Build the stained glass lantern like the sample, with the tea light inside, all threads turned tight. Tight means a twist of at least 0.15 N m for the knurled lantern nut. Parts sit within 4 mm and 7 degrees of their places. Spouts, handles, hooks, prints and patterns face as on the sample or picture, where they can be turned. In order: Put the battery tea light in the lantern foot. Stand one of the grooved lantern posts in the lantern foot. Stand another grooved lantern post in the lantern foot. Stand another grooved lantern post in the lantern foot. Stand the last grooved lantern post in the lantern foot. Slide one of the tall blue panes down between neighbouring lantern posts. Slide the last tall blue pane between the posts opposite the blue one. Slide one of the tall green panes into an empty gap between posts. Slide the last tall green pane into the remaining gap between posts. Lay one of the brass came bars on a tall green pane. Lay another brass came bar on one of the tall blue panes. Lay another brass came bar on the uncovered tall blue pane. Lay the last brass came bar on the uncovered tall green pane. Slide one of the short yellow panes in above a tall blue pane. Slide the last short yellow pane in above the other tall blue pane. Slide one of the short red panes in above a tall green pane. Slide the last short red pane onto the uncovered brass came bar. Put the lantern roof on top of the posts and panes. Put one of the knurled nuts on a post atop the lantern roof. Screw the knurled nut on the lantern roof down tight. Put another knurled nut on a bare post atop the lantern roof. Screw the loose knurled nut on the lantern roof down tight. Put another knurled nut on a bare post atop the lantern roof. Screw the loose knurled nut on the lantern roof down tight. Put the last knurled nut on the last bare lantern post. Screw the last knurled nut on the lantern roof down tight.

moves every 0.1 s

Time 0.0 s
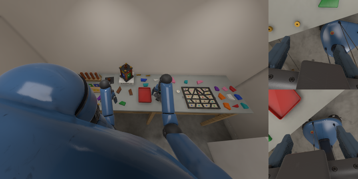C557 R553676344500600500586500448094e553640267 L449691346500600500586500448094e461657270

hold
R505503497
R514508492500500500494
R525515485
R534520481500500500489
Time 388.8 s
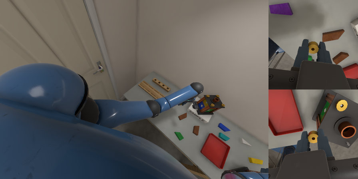C557 R686673217500600501570500429020e609638215 L600677326499600500600501500021e526623296

R513486454499482500500 L519492488500489499500
R505497452500482500500 L510496493500494500500
R497507454500483500500
R493513464500486500500
R492512476499490499500
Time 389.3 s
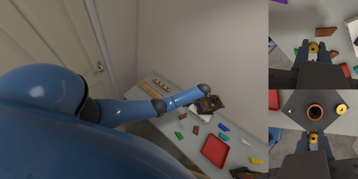C557 R688674193500600501589501455020e612635205 L605676323500600500599500511021e531618296

R495508488499495499500
hold
hold
L500499500
hold
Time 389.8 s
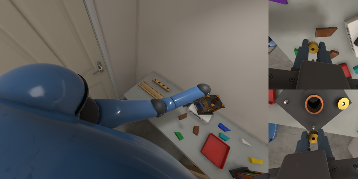C557 R686676190500600500591500459020e610637203 L605676323500600500599500511021e530618295

R499499500
R499502500
R499507499500499500500
R500511499
R500512499
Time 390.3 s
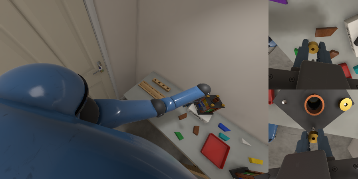C557 R686679190500600500592500460020e609637203 L605675323500600500599500511021e531618295

R499510499
R500507500
R500506500
R499506500
R499507500
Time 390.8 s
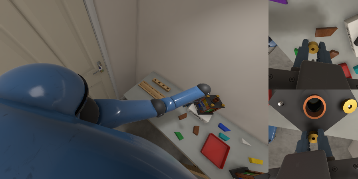C557 R686684190500600500591500460020e609638204 L605675323500600500599500511021e531618295

R500506500
R500504500
hold
hold
R499501499500523500500
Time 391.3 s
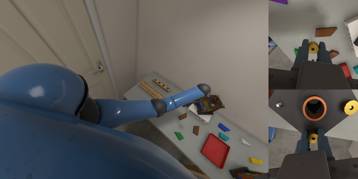C557 R687685190501600500589499455020e609638204 L605675323500600500599500511021e531618295

R499502500500546500500
R499502500500554500500
R499502500500555500500
R499502499500556500500
R499502499500556500500
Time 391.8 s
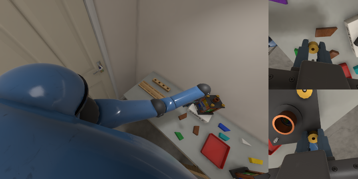C557 R687685190500600500508500400020e609638203 L605675323500600500599500511021e531618295

R499502499500555500500
R499502499500555500500
R499502499500555500500
R499502499500556500500
R499502499500556500500
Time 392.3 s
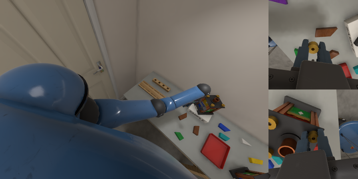C557 R687685190500600500418500443020e609638203 L605675323500600500599500511021e531618295

R499502499500555500500
R499502499500556500500
R499502499500556500500
R499502499500555500500
R499502499500555500500
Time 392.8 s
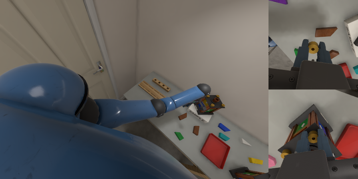C557 R687685190500600500409500542020e609638203 L605675323500600500599500511021e531618295

R499502499500556500500
R499502499500556500500
R499502499500556500500
R499502499500551500511
R499502499500531500500
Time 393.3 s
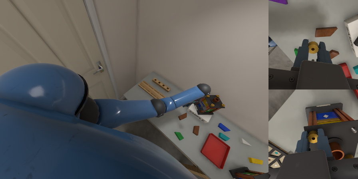C557 R687685190500600500484500599020e609638203 L605675323500600500599500511021e531618295

R499502499500507500500
R499502499500479500500
R499502499500457500500
R500500500500447500500
R500499500500445500500
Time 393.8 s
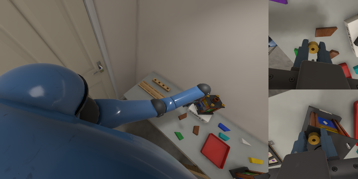C557 R686686190499600500430499571031e609638204 L605675323500600500599500511021e531618295

R500499500500445499500
R500499500500445499500
R499499500500446500500
R500499500500446500500
R500500500500445500500
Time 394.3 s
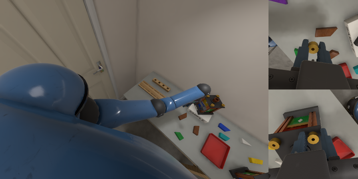C557 R686686190500600500403500475031e608638203 L605675323500600500599500511021e531618295

R500500500500445500500
R499500500500445500500
R499499500500446500500
R500499500500446500500
R500500500500445500500
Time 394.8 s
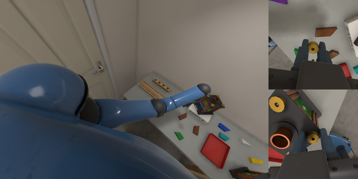C557 R686686190500600500473500404031e608638203 L605675323500600500599500511021e531618295

R500500500500445500500
R500500500500445500500
R500499500500446500500
R499499500500446500500
R499500500500445500500
